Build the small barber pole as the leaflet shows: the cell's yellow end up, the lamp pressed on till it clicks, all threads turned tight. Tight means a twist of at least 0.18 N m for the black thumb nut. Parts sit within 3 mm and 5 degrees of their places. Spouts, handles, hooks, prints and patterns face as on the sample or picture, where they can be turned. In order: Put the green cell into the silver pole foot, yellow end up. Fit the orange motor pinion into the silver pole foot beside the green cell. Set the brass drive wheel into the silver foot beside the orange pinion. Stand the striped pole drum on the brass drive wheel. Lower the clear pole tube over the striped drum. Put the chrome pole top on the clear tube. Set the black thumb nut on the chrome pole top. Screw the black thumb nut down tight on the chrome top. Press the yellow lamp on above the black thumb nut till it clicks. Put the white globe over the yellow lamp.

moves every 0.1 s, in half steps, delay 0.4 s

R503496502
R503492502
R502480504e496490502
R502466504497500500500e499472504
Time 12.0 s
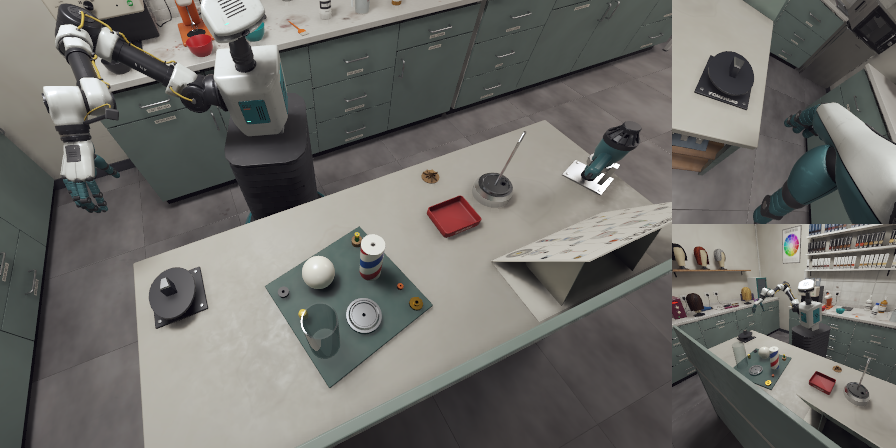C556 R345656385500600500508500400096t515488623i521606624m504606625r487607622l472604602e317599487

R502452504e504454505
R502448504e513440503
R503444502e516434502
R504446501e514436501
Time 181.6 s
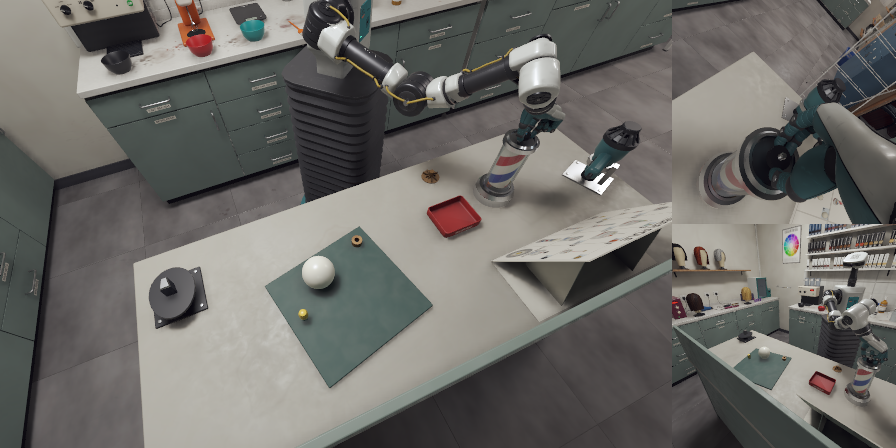C556 R624648421500600500588500547022t514530623i524568625m506566625r491540563l479539556e551634451

R501496504500610502500t504515496i499492498m500494498l500501498
R501496504500610502500r500501498l500501498
R503496503498610501500
R503496503498610501500r500501498l500501499
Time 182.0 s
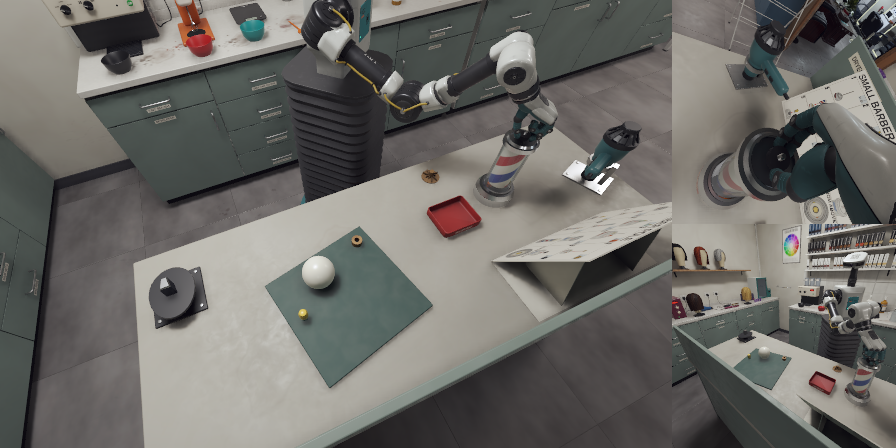C556 R624648421500600501597500476021t513530624i524567625m506564624r490540560l479540554e551647461

R503496503500610502500
R503496503500608502500t505517495
R504496501500600502500
R502496500500590502500t505514497i499495499m500496499r500501499
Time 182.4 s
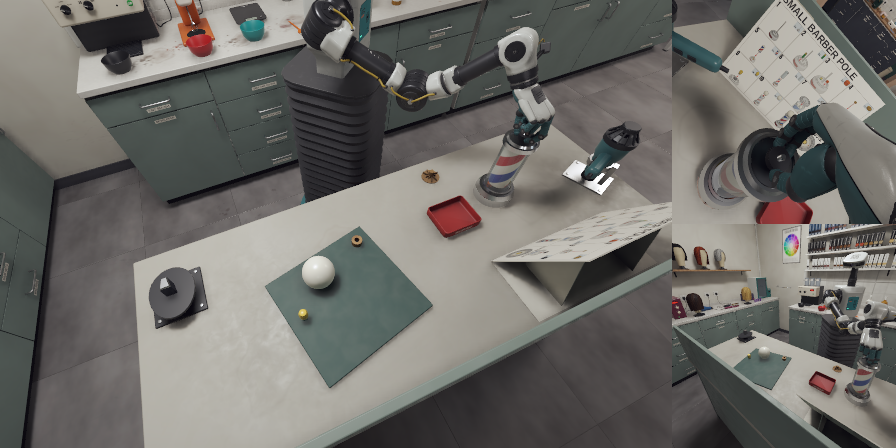C556 R624648421501600501554500416020t513529624i524566625m506563624r490542557l478541552e556647475

R502496500500574502500t502505499i499498500m500498500r500501500
R500496500500556502500t500499500i500501500m500501500r500499500
R500498500500532500500t501497500i500503500m500503500r500499500
R500498500500512500500t502496500i500505500m500504500
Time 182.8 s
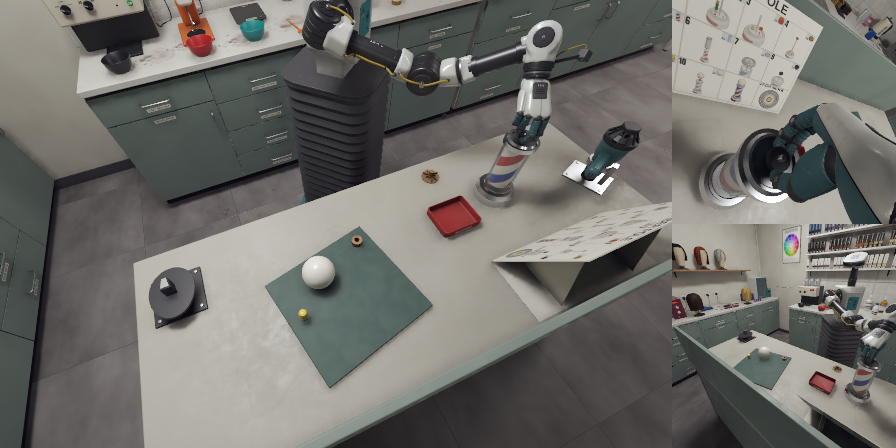C556 R624648421501600501485501401020t513529624i524566625m506563624r490542556l478542551e563636479

Ri500502500
R497496503
hold
R497496505500492500500
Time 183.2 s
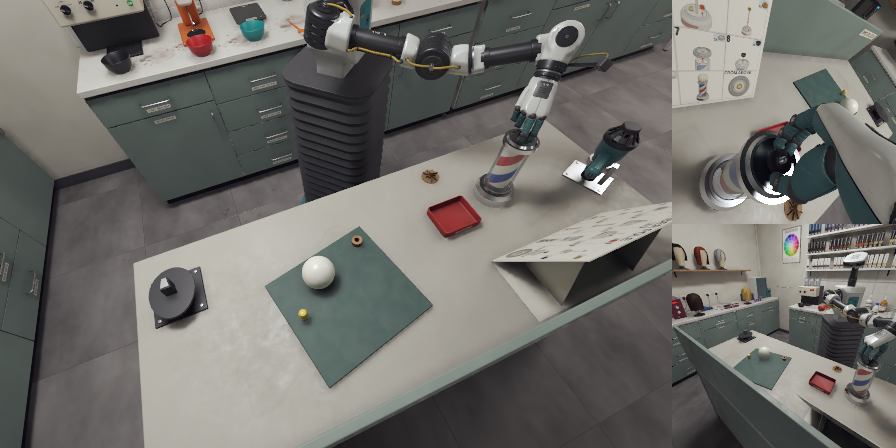C556 R625648421501600500453500412026t512525624i524568625m506566625r490542556l478542551e566622477

R497496503500476500500
R497498503500456500500m500501500r500499502l500499501
R497496503500434500500t501499500i500501500m500502500r500497503l501498503
R497496503500420500500t502499500r500499506l501498505
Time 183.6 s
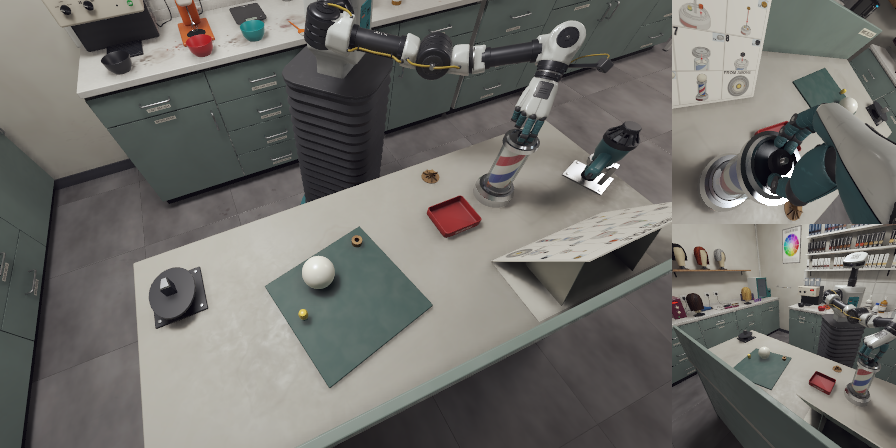C556 R625648421500600500453500412030t513523624i524569625m506568625r490542556l478542551e566621477

R497496503500408500500r500500504l500500504
R497496503498398500500i500501500r500500503l500500502
R498496501498390500500r500500502l500500502
R498496501498390500500r500500502
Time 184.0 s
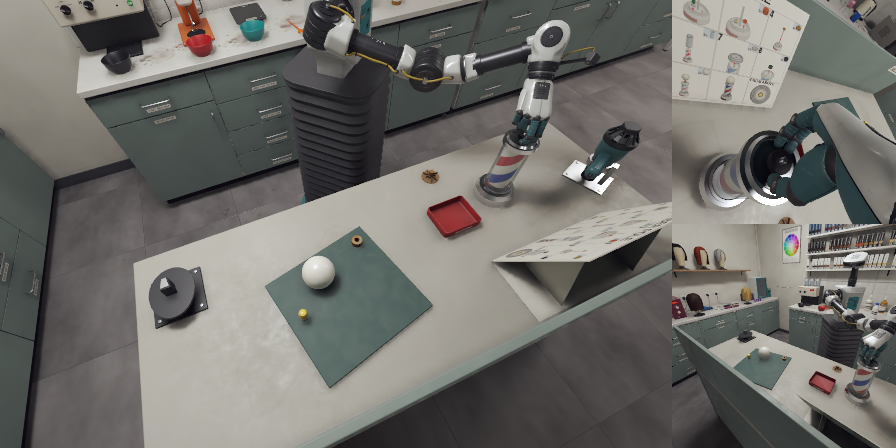C556 R624648421500600501487501401031t513523624i524570625m506570625r490540559l478540553e564632478

R498496501500392500500r500500502l500500502
R499498504500388500500r500500502
R499496504500388500500
R497496503500390500500l501499501
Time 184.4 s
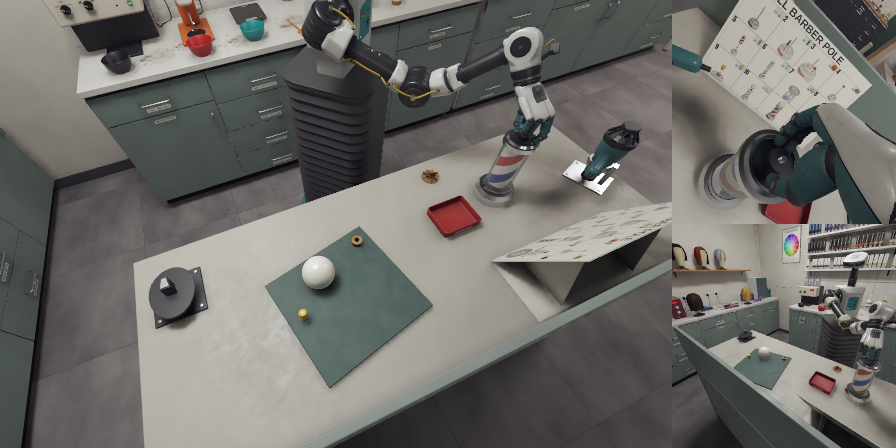C556 R624648421500600500555500416033t515523624i524571625m506570625r491540563l478540557e558645477

R498494501500390500500
R498494501500388500500
R500494502502398500500
R500496502502412500500
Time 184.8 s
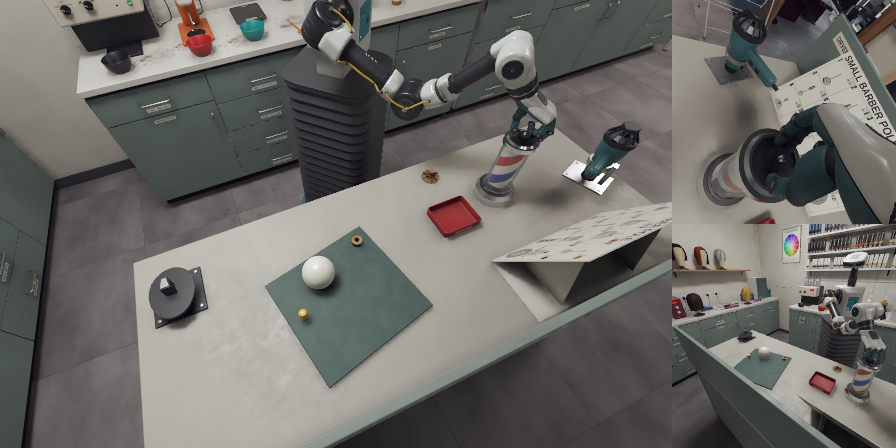C556 R624648421500600500597500477033t515523624i524571625m506570625r490540565l478540559e552648465

R499496504502422499500t500504500i500496500m500495500
R497496503500434498500
R497494503500454500500t500504500i500496500m500495500
R497496503500490500500t500504500i500501500m500501500
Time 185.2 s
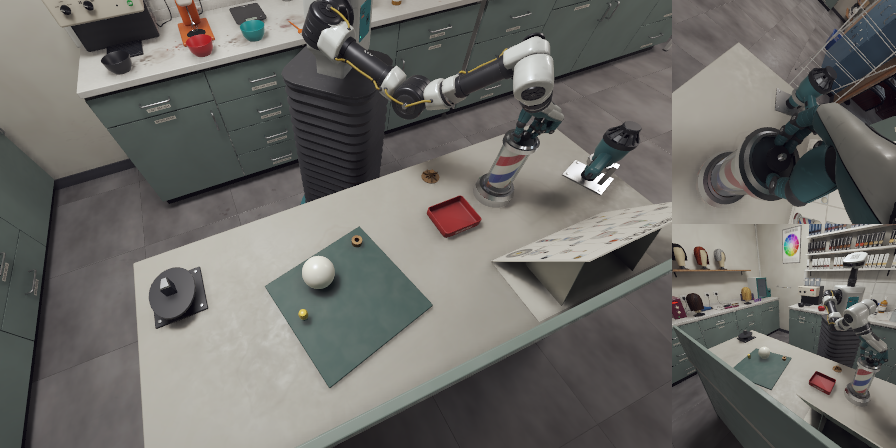C556 R624648421500600500588501548033t515523624i524571625m506570625r491540565l479539559e551637453

R495496503500524500500m500501500
R495498503500552500500i499498500m500497499
R497496503500568500500t501508498i499494499m500492498r499501498l500501498
R499498504500578500500t502514496i499490498m500490497r500500497l500500497
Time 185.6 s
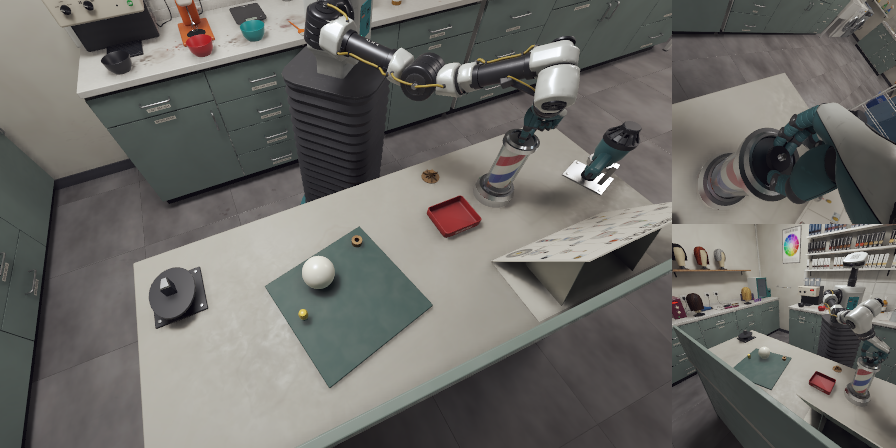C556 R624648421500600500562500579025t515527624i524568625m506566626r491540566l479539559e554620450

R499498504500590500500t502514496r500500497l501500497
R499496506500602500500t502515495i499490497m499492497r500500497l501500497
R499496506500608500500i498491498r500500497
R501496504500610502500t503515496r500500497l500500498
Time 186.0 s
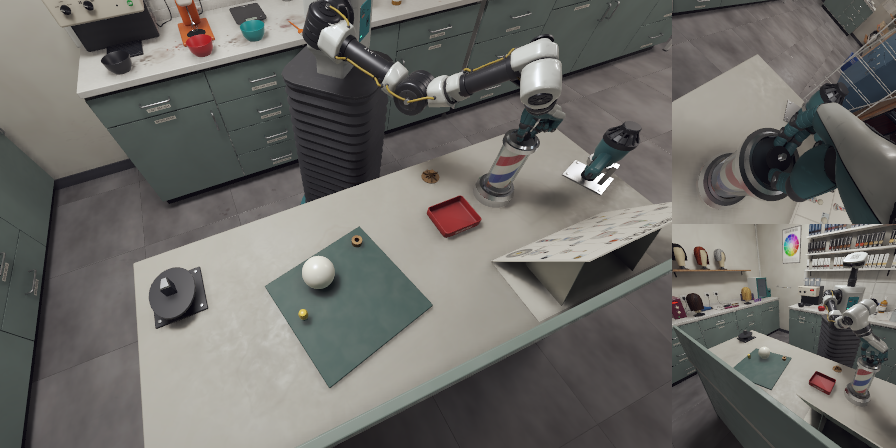C556 R624648421500600500586500551022t514529624i524568625m506565625r490540564l479539558e551633451

R501496504500610502500r500500497l500500498
R501496504500612502500
R501498502500612502500t504516495m500494498r500501498l500501498
R501496502500610502500
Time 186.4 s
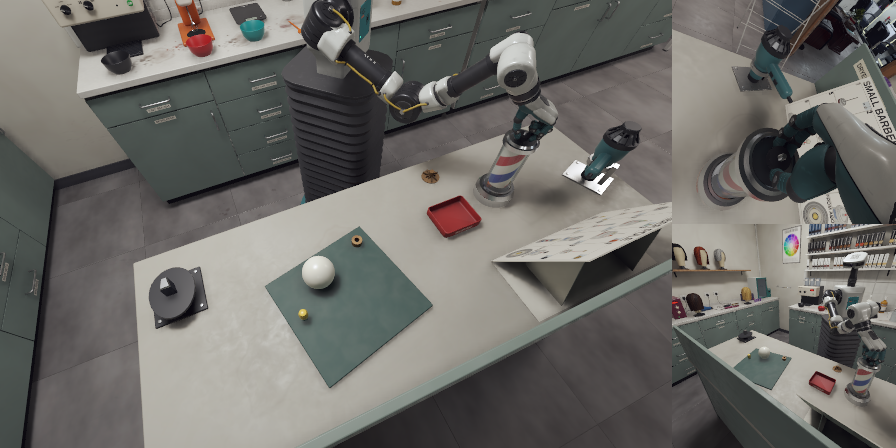C556 R624648421501600501599500483020t513530624i524566625m506564625r490540560l479539555e550647460

R501496502498610501500
R501498502498608501500t504517495r499501499l500501499
R502496500500600502500
R502496500500592502500t504516495i499493498m500495498
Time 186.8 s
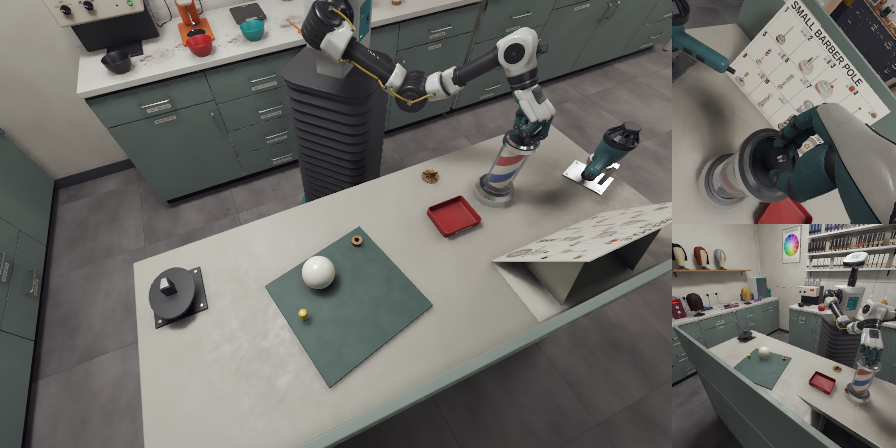C556 R624648421501600501558501419020t514529624i524566625m506563625r491540558l479540552e556647474

R502496500500580502500t502508498i500497499m500498499
R502496500500562502500t501500500i500501500m500501500r501500500l500499500
R500496500500538500500t502498500i500503500m500502500
R498496501500516500500t502496500i500505500m500504500
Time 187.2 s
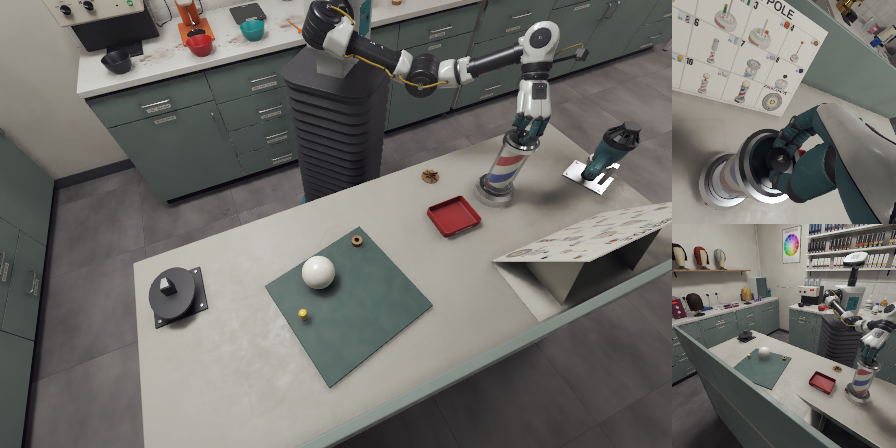C556 R624648421501600501490501401020t513529624i524565625m506563625r490541557l478541551e562638479

Rt502497500
hold
R497496503502500500500m500501500
hold
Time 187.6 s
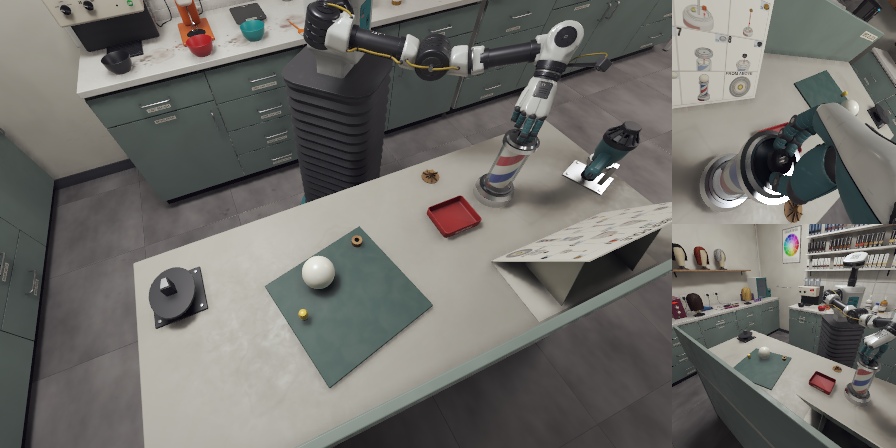C556 R624648421501600499454500411026t512525624i524567625m505565625r491541557l478540551e566623477

Rm500502500r499499502l501500502
R499498504500496500500t501500500r499499504l501499505
R499498504500482500500m501502500
R499498504500462500500r500500506
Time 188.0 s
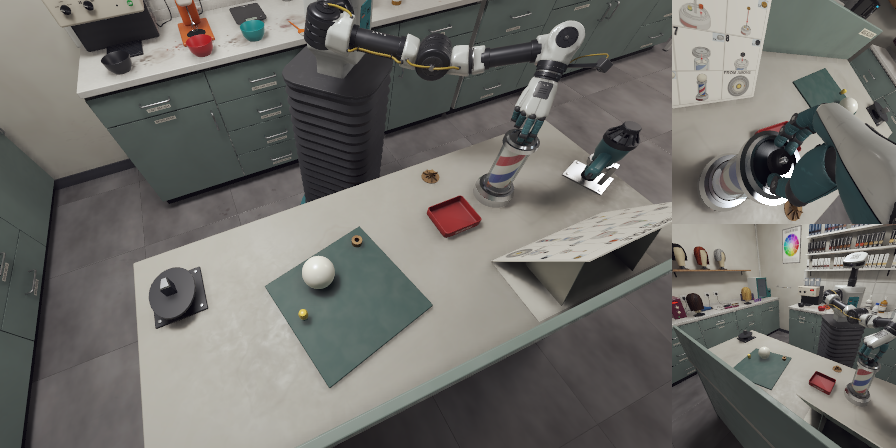C556 R624648421500600500453500412031t513523624i524570625m505568625r491541557l478540551e566622477

R497496503500440500500l500500502
R497496503498424500500r500500504l500500502
R497496503498410500500
R497496503500400500500l500500502
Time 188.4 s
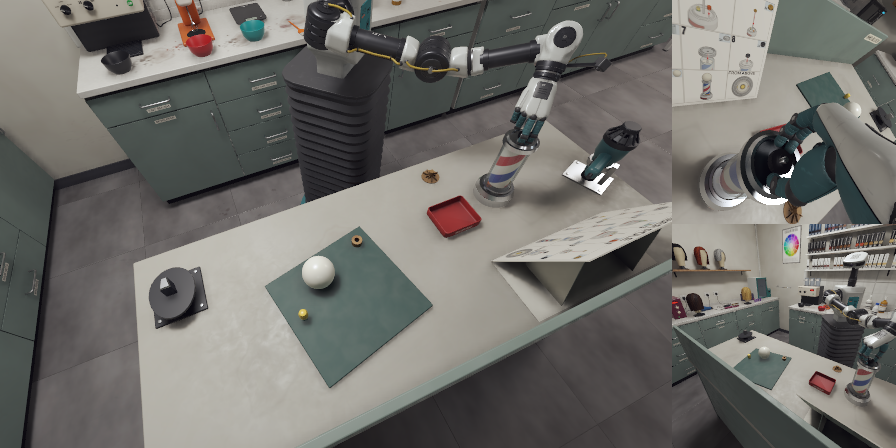C556 R624648421500600501460501408032t514523624i524570625m506570625r490540561l479539556e566624477

R498496501500394500500
R498496501498390500500
R498496501498390500500
R497496503498388500500
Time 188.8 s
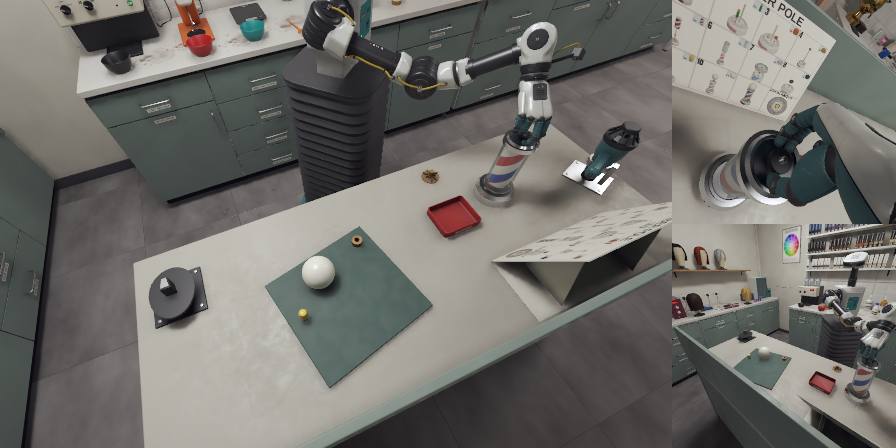C556 R624648421500600501514500401032t514523624i524570625m506571625r490540566l478539558e561639479

R499496504500390500500
R499496504500390500500
R500496502500390500500
R498496501502392500500
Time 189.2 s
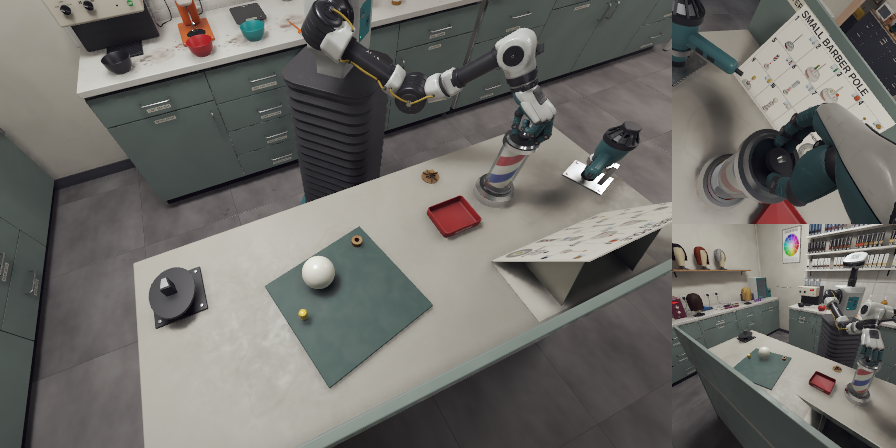C556 R624648421500600500579500438032t514523624i524570625m506571625r490540566l478539559e555648473

R498496501502396500500
R498494501502408500500
R499494504502418500500t501502500i500498500m500498500
R497494503500432500500t501504500i500496500m500496500
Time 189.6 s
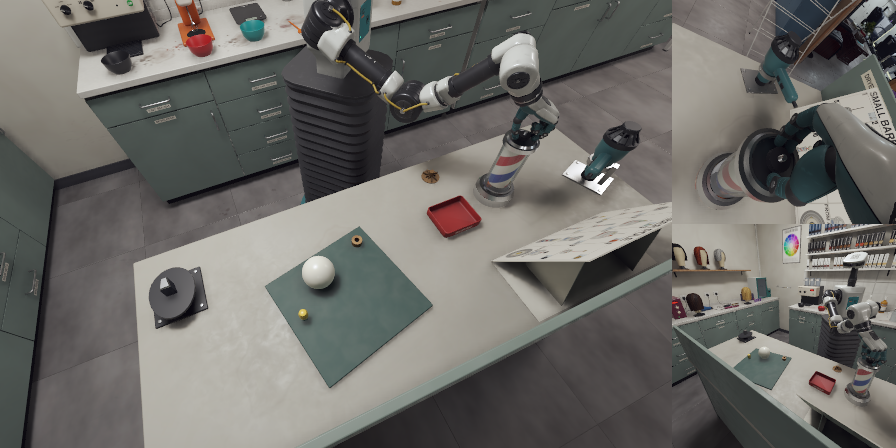C556 R624648421500600499599500511032t514523624i524570625m506571625r490540566l478539559e551645459

R497496503500446498500i500496500m500496500
R497496503500478500500t500503500i500501500m500495500
R497496503500514500500t500503500i500501500m500501500
R497498503498546500500t500501500i500499500m500499500
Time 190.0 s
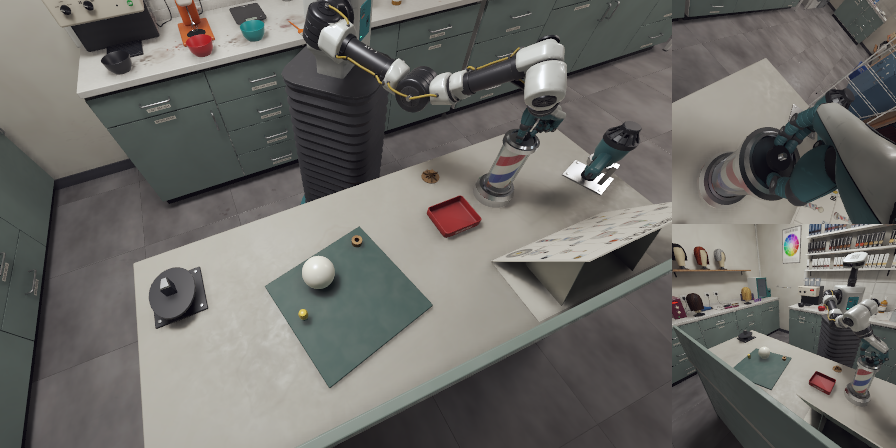C556 R624648421499600500574500567030t515524624i524569625m506570625r490540566l478539559e552630451

R495498503500564500500t501505499i499495500m500496499r500500499
R497496505500574500500t501511497i499492499m499492498r500500497l501500497
R499498504500586500500t501515496i498491498m499491497
R499498504500600500500r500500497
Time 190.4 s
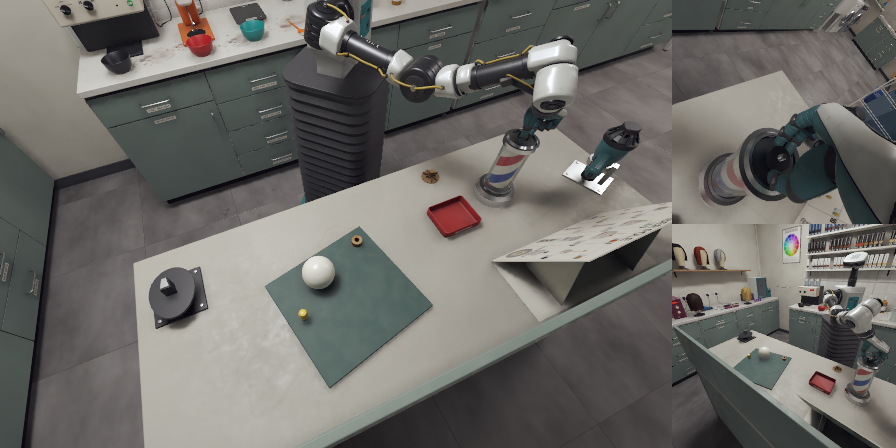C556 R624648421500600500569500573026t515527624i524569625m507568625r490540566l478539559e554622450

R499496504500608500500t502516495i499490497m500492497r500500497l501501498
R500496502500610500500i499490497l501501498
R501496502500610502500r500500497l500501498
R501496502500610502500l500500498
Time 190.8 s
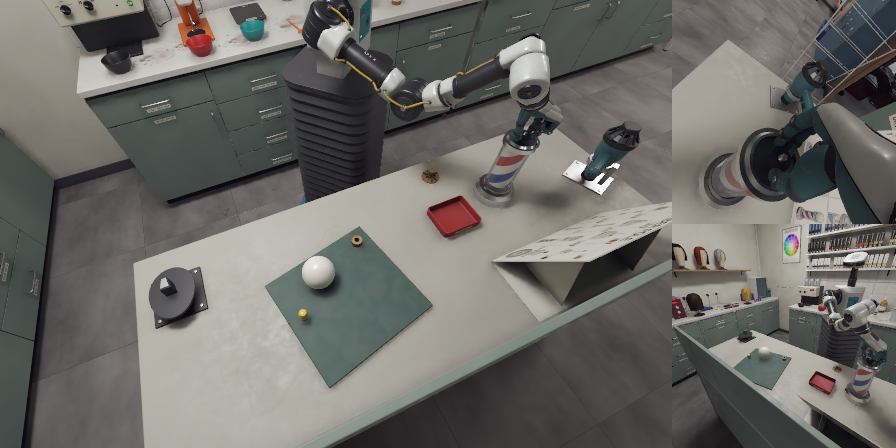C556 R624648421500600500597500526021t515530624i524567626m506565625r490540563l479539557e550640454

R501498502498610501500m500494498r500501497l500500498
R501496502498608501500
R501496502500610502500i498492498l500501498
R502496500500610502500t504517495r499501499
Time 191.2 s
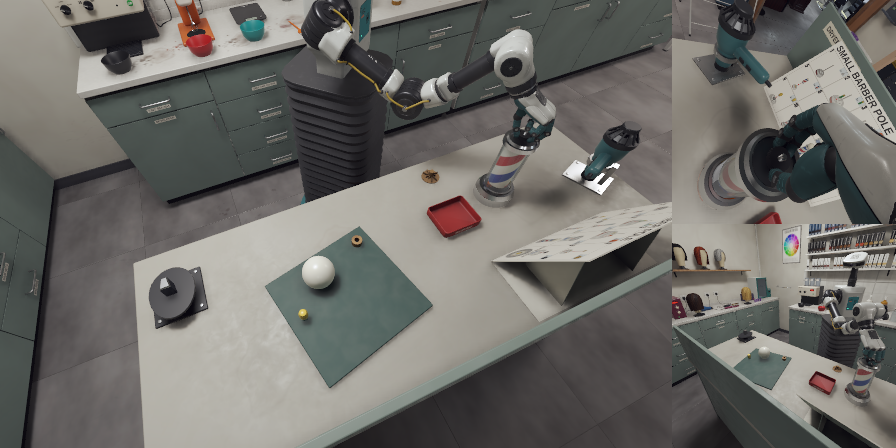C556 R624648421500600501587500451021t514529624i524566625m506564625r490540560l479540554e553648467

R502496500500604502500
R502496500498594501500
R500496500500586502500t503510498i499496499m500497499
R500496500500566500500t501502500i500499500m500499500
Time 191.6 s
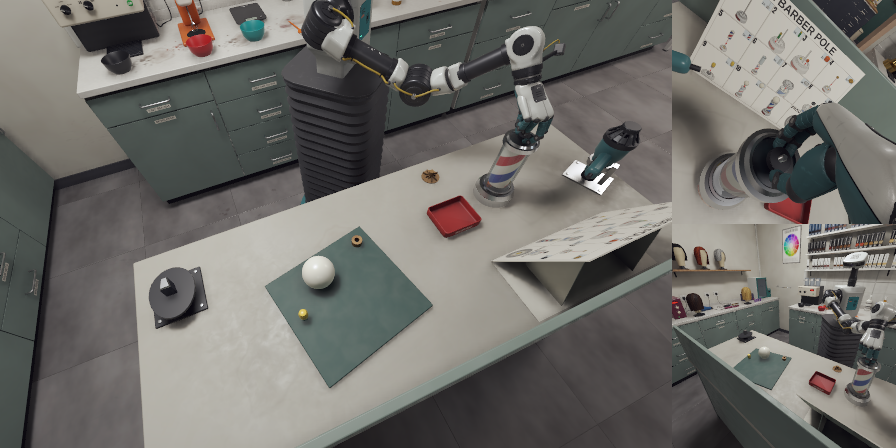C556 R624648421501600501529501404021t513529624i524565625m506564625r490541557l479541552e559645478

R500496500500546500500t501498500i500502500m500501500
R498498501500522500500t501497500i500504500m500504500
R498498501t502497500i500505500m500504500
Ri500503500
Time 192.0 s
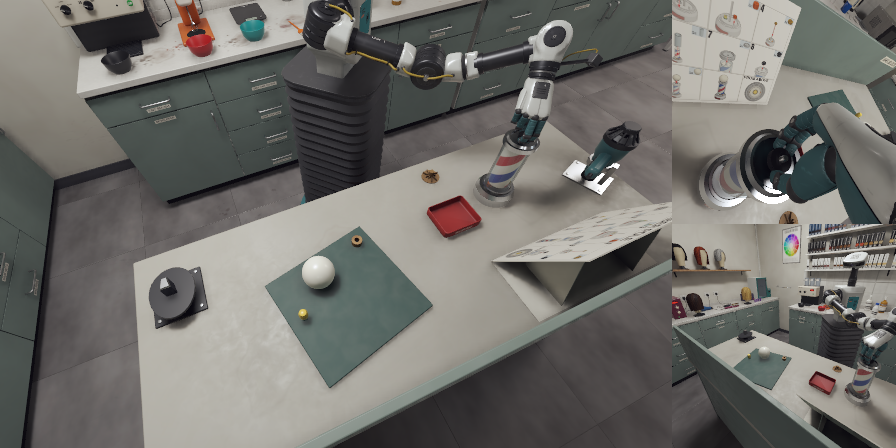C556 R624648421500600500467500406021t512528624i524565625m506564625r490542557l478541551e564630478

hold
hold
R497496503500486500500
R497496503500470500500
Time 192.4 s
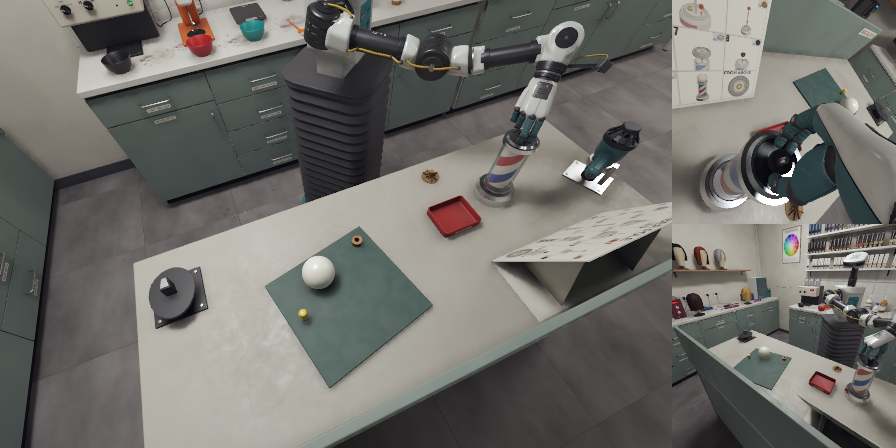C556 R625648421501600500453500412030t512524624i524569625m506568625r490542557l478541551e566622477

R499496504500446502500
R499496504500428502500m500501500r500499501l500500501
R497498503500414500500t501500500m500502500r500500502l500500503
R497498503500406500500i500501500r500499506l500499503
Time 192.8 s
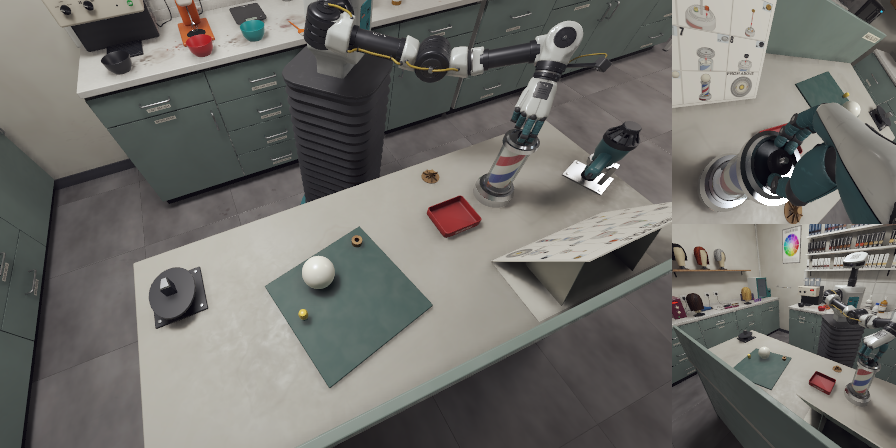C556 R624648421501600500459500409031t513524624i524570625m506569625r490542557l478541551e566623477

R497496503500396500500t502499500l501498505
R498496501500392500500r500500504
R498496501500388500500r500500502
R498496501498388500500r500500502l500500502
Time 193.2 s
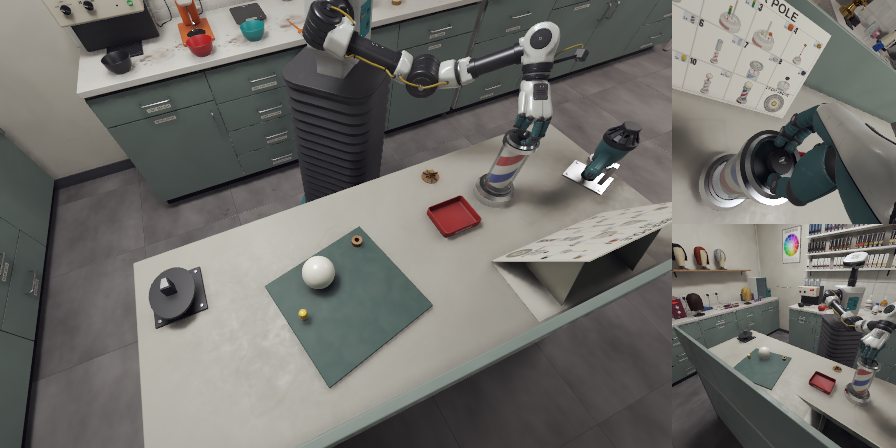C556 R624648421500600501509501400031t513524624i524570625m506570625r490541559l478541553e562638479

R497496503500390500500m501501500
R497496503500388500500r500500501
R500496502500388500500r500500501
R500496502502390499500l501500501
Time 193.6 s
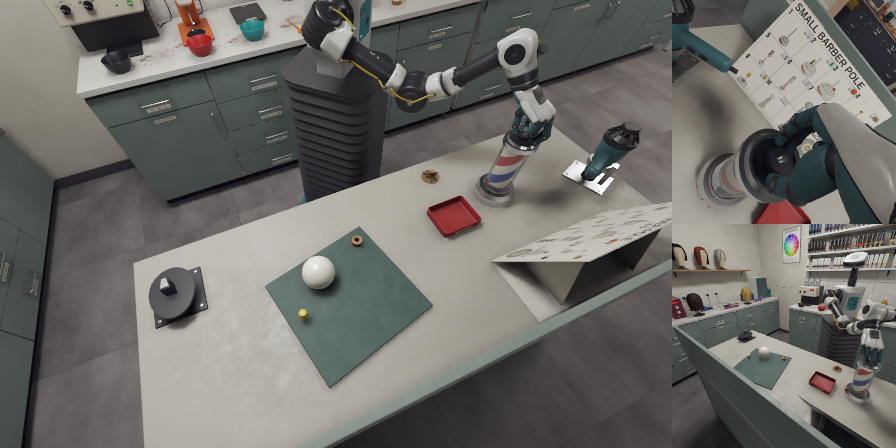C556 R624648421500600500575501433033t515523624i524571625m506570625r490540564l479539557e556647474

R497496503502394500500
R497494503502406500500
R499494504502416500500
R500496502502428499500t500504500i500496500m500495500
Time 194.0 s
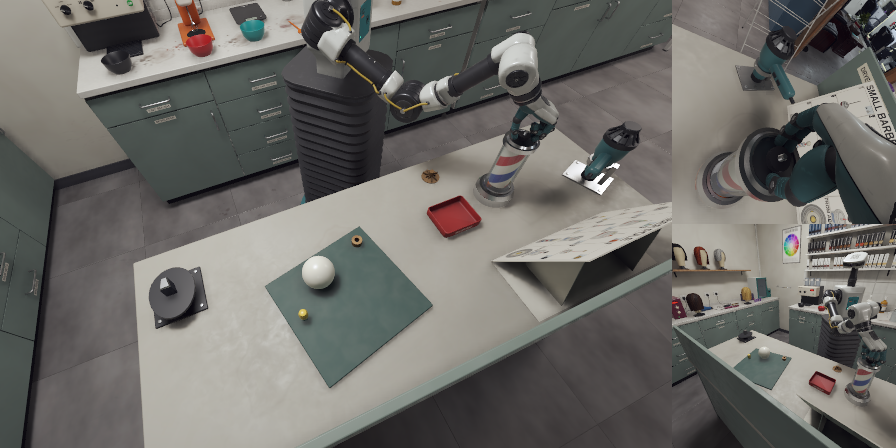C556 R624648421500600499600500505033t515523624i524571625m507571625r490540565l478539559e551646460

R498496501500440498500
R497496503500466500500t500504500i500495500m500495500
R497494503498502500500t500504500i500501500m499500500
R495496503498538500500i500501500
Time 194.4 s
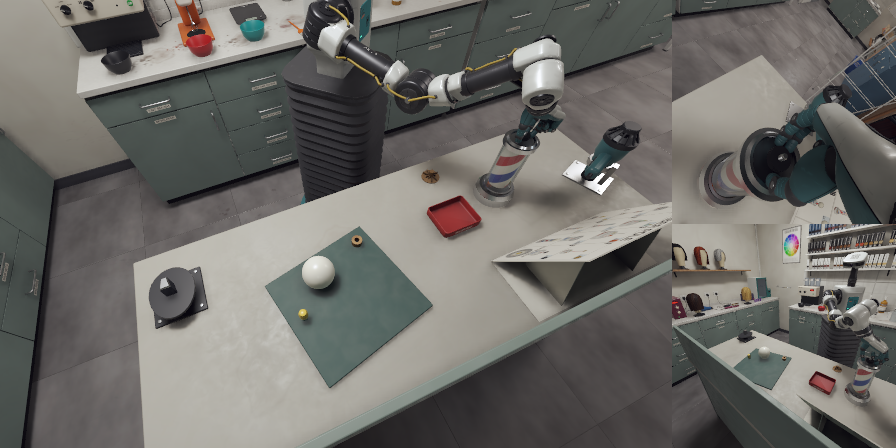C556 R624648421500600500577500564033t515523624i524571625m507571625r490540566l479539559e552631451

R495498503500562500500t500502499i500497499m500497499
R497498505500572500500t501507498i499492498m500493498r500500498l500500498
R499498504500584500500t501513496i499490498m500490497r500500497
R499496504500596500500t502514496i498491498r500500497l501500497
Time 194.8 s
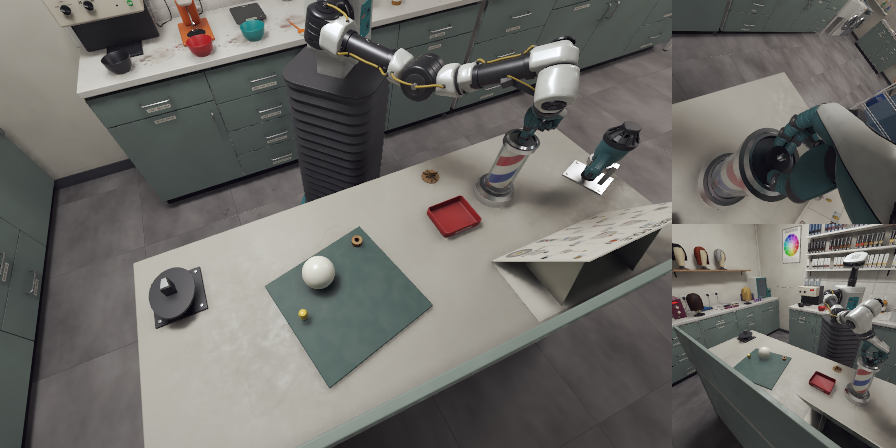C556 R624648421500600500566500575026t515527624i524569626m506567626r490540566l479539559e554621450

R499496504500606500500t502515496r500500497
R499496504500610500500i498491498r500500497l501501498
R499496504500610500500r500500497l500500498
R501498502500610502500r500500497l500500498
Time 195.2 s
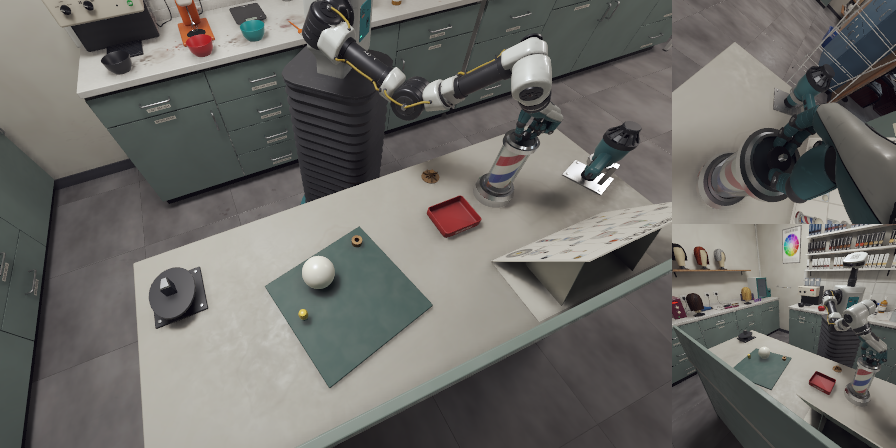C556 R624648421500600500595500531021t515529623i524567625m506565625r490540564l479539558e550639453

R501498502500610502500
R501496502500612502500i499492498r500501497l500501498
R501498502500610502500
R501498502500610502500
